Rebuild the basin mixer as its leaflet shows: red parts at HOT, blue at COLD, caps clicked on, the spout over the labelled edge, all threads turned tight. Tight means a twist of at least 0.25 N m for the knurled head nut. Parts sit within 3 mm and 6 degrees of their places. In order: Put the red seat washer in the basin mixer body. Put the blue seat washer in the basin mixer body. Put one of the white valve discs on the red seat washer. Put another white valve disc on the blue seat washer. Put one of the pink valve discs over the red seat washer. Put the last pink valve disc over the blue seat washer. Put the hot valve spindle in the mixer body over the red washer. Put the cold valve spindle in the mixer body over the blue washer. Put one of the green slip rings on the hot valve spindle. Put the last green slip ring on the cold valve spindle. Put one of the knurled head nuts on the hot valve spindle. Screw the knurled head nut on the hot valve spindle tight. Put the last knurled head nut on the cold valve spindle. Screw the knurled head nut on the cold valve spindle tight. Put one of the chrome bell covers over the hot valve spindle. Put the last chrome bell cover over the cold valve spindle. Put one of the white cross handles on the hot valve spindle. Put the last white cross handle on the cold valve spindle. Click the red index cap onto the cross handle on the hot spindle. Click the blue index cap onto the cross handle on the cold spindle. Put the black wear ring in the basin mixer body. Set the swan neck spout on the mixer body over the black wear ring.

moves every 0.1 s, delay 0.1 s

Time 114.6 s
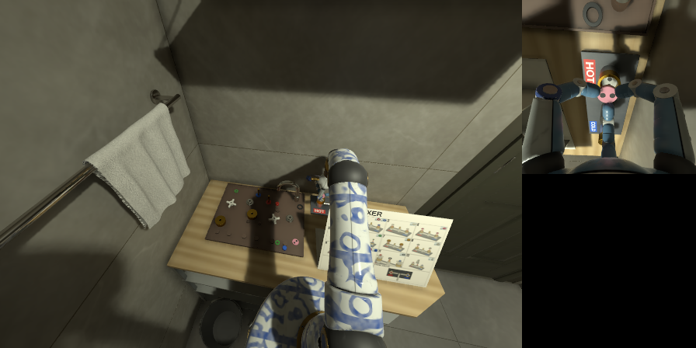C545 R583687395500600500561500579024t500478632i516509632m483509632e556585328

R501501500501500500500
hold
Ri499498499
hold
hold
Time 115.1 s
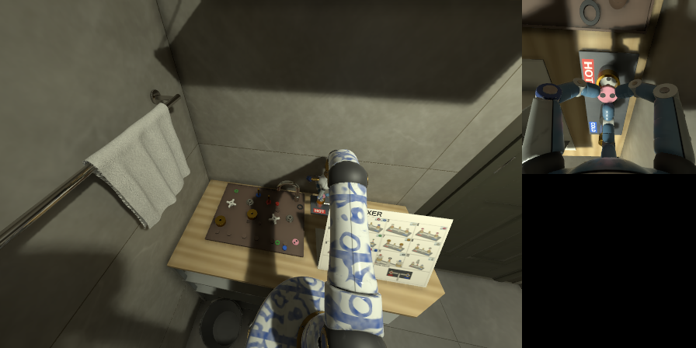C545 R583687395500600501562499579024t500478632i516509632m483509632e556586328

R500506500500499500500
R500512500
R501513500500499500500
R501509501
R500507500
